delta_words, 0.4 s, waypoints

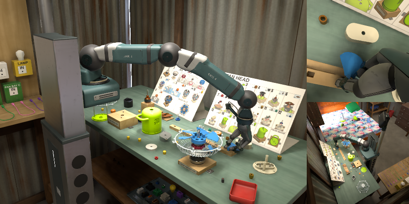R 336 592 1043, -58 80 -16, 77 60 21, 0, tips 42 34 123, 20 42 115, 5 40 64. Base. Camera 615, 0 33 94, 100 0 0

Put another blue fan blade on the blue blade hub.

R right 0t501504499i500499501m500499500 B500500500
